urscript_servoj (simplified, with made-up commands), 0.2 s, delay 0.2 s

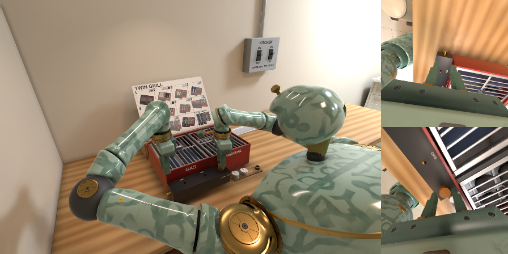R joints 105 6 -73 93 142 -137 -112, 474 23 116, 1 0 -100, 94 -33 1, 35. L joints 124 56 -84 110 158 -134 16, 473 268 178, 0 -1 -100, 100 -1 0, 28. Torso joints 195. Base. Camera -81 432 606, 81 -40 -43, -46 -89 -4
right: servoj([1.8297, 0.1133, -1.2662, 1.6313, 2.4802, -2.3994, -1.9533])
right: rq_move(174)
left: servoj([2.1626, 0.9840, -1.4675, 1.9237, 2.7548, -2.3358, 0.2756])
left: rq_move(191)
set_torso([0.195])
set_base([0.000, 0.000, 0.0000])

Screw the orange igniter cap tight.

right: servoj([1.8252, 0.1197, -1.2686, 1.6710, 2.4357, -2.3880, -2.3079])
set_base([0.000, 0.000, 0.0001])
